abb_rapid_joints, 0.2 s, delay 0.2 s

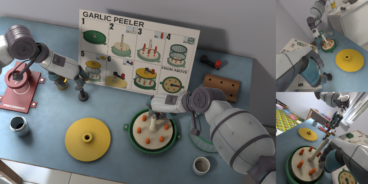R joints 52 62 -64 101 104 -45 -63, 562 -254 68, 4 11 -99, 20 97 12, 0, tips 22 51 153, 30 64 153, 5 71 155. L joints 60 43 -60 104 82 -64 -38, 594 66 154, 0 -1 -100, -7 100 -1, 32, tips 22 -32 153, 30 -84 154, 6 -85 154. Torso joints 544. Camera 33 -260 1387, 42 7 -91, 16 -99 0
T_ROB_R: MoveAbsJ [51.7,62.5,-64.4,100.7,103.7,-45.3,-63.1], vmax, fine, tool0;
T_ROB_R: g_MoveTo 0.0;
T_ROB_R: Set_thumb [21.7,50.7,153.0];
T_ROB_R: Set_index [29.7,64.0,153.0];
T_ROB_R: Set_middle [5.4,70.7,154.6];
T_ROB_L: MoveAbsJ [59.7,42.8,-60.4,104.3,82.2,-64.0,-37.9], vmax, fine, tool0;
T_ROB_L: g_MoveTo 32.1;
T_ROB_L: Set_thumb [21.5,-31.8,152.7];
T_ROB_L: Set_index [29.9,-84.0,154.4];
T_ROB_L: Set_middle [5.9,-84.7,154.1];
Set_torso [543.5];

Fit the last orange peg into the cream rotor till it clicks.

T_ROB_R: MoveAbsJ [50.4,61.7,-64.1,99.1,104.4,-44.6,-65.4], vmax, fine, tool0;
T_ROB_R: Set_thumb [20.0,66.6,147.0];
T_ROB_R: Set_index [29.1,56.5,149.8];
T_ROB_R: Set_middle [6.4,60.6,149.8];
T_ROB_L: MoveAbsJ [59.8,42.7,-60.5,104.3,82.2,-64.0,-37.9], vmax, fine, tool0;
T_ROB_L: g_MoveTo 32.0;
T_ROB_L: Set_thumb [21.0,-31.2,152.7];
T_ROB_L: Set_index [30.0,-84.3,154.0];
